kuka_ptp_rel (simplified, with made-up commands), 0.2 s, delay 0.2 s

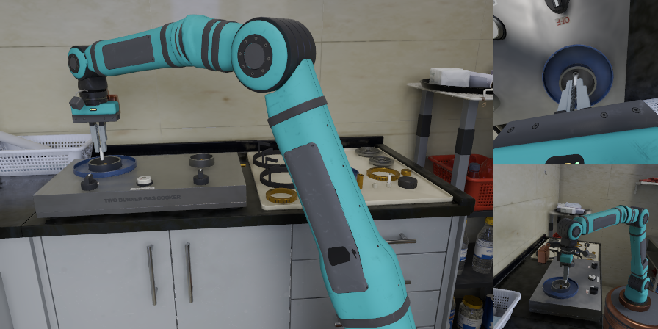R joints -49 20 77 0 83 49, 586 599 137, 0 0 -100, 0 100 0, 6. Camera -461 302 402, 95 -9 -30, -10 -99 -2

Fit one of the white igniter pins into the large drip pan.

PTP_REL {A1 -0.01, A2 0.02, A3 0.46, A4 0.00, A5 -0.48, A6 0.01}
GRIP(0.0)
